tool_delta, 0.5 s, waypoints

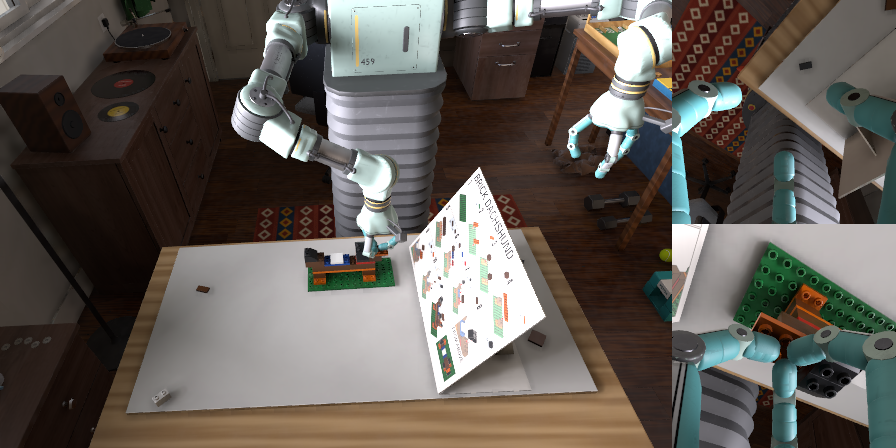R 58 804 758, 0 100 0, -100 0 -4, 7, tips 0 -12 132, 9 6 130, -10 6 130. L 518 561 764, 0 100 0, -27 0 -96, 69, tips 0 43 146, 37 -21 146, -37 -21 146. Base. Camera 906, -4 68 73, 100 5 0

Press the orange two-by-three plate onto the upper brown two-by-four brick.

R500501486500499500508t500498501i506501506m496501506 L501503501500500500500t500500499i500500500m500500500 B500500500
